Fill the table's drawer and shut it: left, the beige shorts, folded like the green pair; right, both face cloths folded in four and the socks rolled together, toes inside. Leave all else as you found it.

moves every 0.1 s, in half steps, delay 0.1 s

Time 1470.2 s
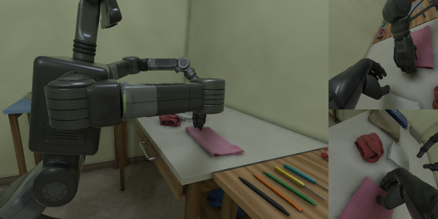C515 R542575466503599488477512597031t515524624i521570625m504570625r488570621l473573609e527519375 L548549498507600494418509557025t515473624i521433625m504433625r488433622l472431609e449506526

R498510495
R498510495
R499508497
R499508497500498500500
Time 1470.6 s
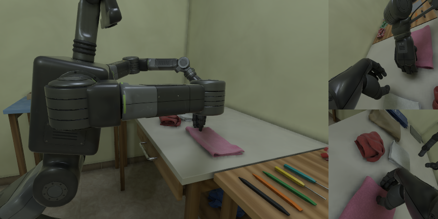C515 R543577466503599489477512597031t515524624i521570625m504570625r488570621l473573609e527520374 L548549498507600494418509557025t515473624i521433625m504433625r488433622l472431609e449506526

R499506497
R498504495
Ri500501501
hold
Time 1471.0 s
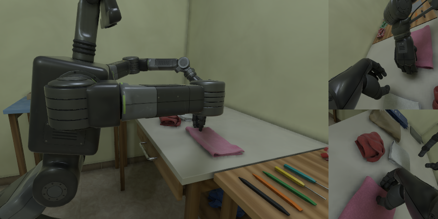C515 R543577466503599489477511597031t515523624i521569625m504569625r488570621l473573609e527521375 L548550498507600494418509557025t515473624i521433625m504433625r488433622l472431609e450506526

hold
Ri501502500
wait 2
Rt500505500i500496500m500495500r500496500l500495500
hold
Rm500495500r500496500l500495500
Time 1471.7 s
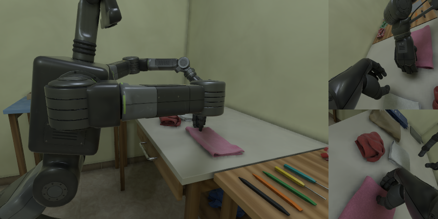C515 R543577466503599489477511597027t515525624i521568625m504567625r488568621l472570609e527521374 L548549498507600494418509557025t515473624i521433625m504433625r488433622l472431609e450506526

R499502497t500505500i500496500m500495500r500496500l500495500
R500502496i500496500m500495500r500496500l500495500
R500502496498500499500t500505500i500496500m500495500r500496500l500495500
R499504493496500498500t500506500i500496500m500495500r500496500l500495500
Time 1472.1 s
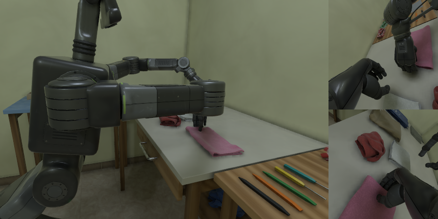C515 R543577466503599488477512596019t515528625i521563625m504561625r488563621l472564609e527521375 L548549498507600494418509557025t515473624i521433625m504433625r488433622l472431609e450506526

Rt500506500i500496500m500494500r500496500l500495500
R499502493496500500500t500507499i500496500m500494499r500496500l500495500
R499502493496500500500t500503499i500495500m500494499r500496500l500495500
R499504493i500495500m500494500r500496500l500495500
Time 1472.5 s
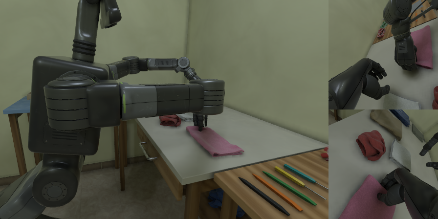C515 R543577465504599485477515596009t515533625i521559625m504554625r488558621l472557609e527520375 L548549498507600494418509557025t515473624i521433625m504433625r488433622l472431609e450506526

R499504493498500499500i500494500r500496500l500495500
R500502491496500498500i500494500m500494500r500496500l501495500
R500502491t500501500i500494499r500496500l501496500
R500504491496500500500i500493498r500495500
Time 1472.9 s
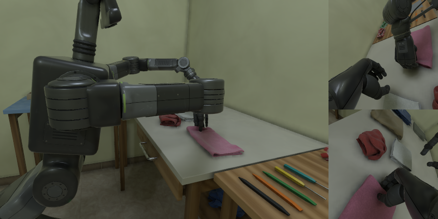C515 R543577464505599484477517596005t515531625i521553626m503549626r488553621l472551609e527520375 L548549498507600494418509557025t515473624i521433625m504433625r488433622l472431609e450506526

R500504491496500500500t501509498i499495498m501497498r500494500
Rt502522493i499490496m501494496
R499504493498500499500t504533487i498485493m501491495
Rt504535485i498483492m501489494
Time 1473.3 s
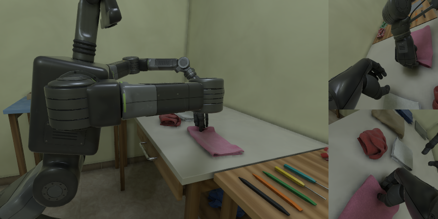C515 R543577463505598482477519595003t515532625i521551625m503549626r488547622l473549609e526519376 L548549498507600494418509557025t515473624i521433625m504433625r488433622l472431609e450506526

hold
Rt504534485i497482492
hold
hold
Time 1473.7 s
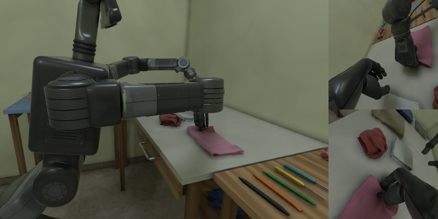C515 R543577463505598481477519595002t517533625i522551626m508549627r488547622l473549609e526519376 L548549498507600494418509557025t515473624i521433625m504433625r488433622l472431609e450506526

hold
R498490495502500501500
R499480493504500502500
R500472491507500503500
R500470491508500501500
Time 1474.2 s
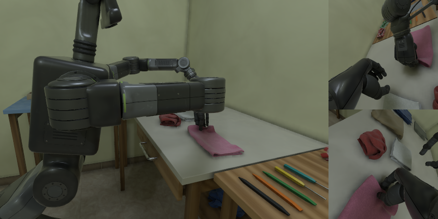C515 R543575463504598483477518596002t517533625i522550626m508550627r488547622l473549609e527518375 L548550498507600494418509557025t515473624i521433625m504433625r488433622l472431609e450506526

R500468491508502501500
R500468491505502502500
R501466487505500502500
R502464486505498502500
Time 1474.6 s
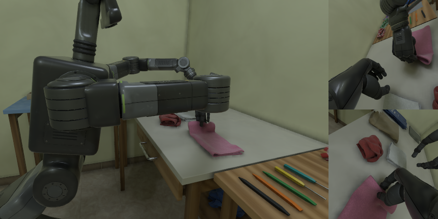C515 R544569461502599488477513597002t517533625i522551626m508550627r488547622l473549609e528517370 L548549498507600494418509557025t515473624i521433625m504433625r488433622l472431609e449506526

R501464483506498501500
R502464481506498501500
R504464477506500501500e505484474
R504464476505500502500
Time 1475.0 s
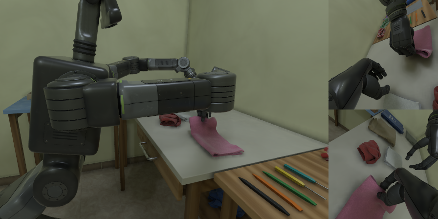C515 R544562458502600492476508597002t517533625i522551626m508550627r488547622l473549609e530515366 L548549498507600494418509557025t515473624i521433625m504433625r488433622l472431609e449506526

R504468476505498502500
R504474476505498502500
R505476474505498502500
R503480473
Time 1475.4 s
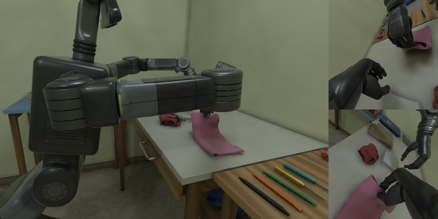C515 R546556454500600496475504597002t517533625i522551626m508550627r488547622l473549609e531512360 L548549498507600494418509557025t515473624i521433625m504433625r488433622l472431609e449506526

R506482472504500500500i497481491
R506482472506500501500
R507484470505500502500t502534484
R505486469504498502500
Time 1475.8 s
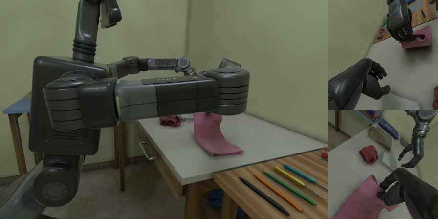C515 R547552449500600500475500597002t517533625i522551626m508550627r488547622l473549609e532512354 L548549498507600494418509557025t515473624i521433625m504433625r488433622l472431609e449506526

R507486470504498502500e501498474
R509488467505498502500e501498468
R507490466e501502470
R507494466504500500500
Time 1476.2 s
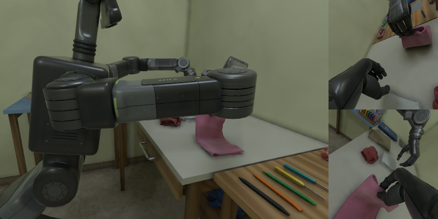C515 R549550443498600503474497596002t517534625i522551626m508550627r488547622l473549609e533512347 L548550498507600494418509557025t515473624i521433625m504433625r488433622l472431609e449506526

R505494478
R500500489502500501500
R498498499
hold
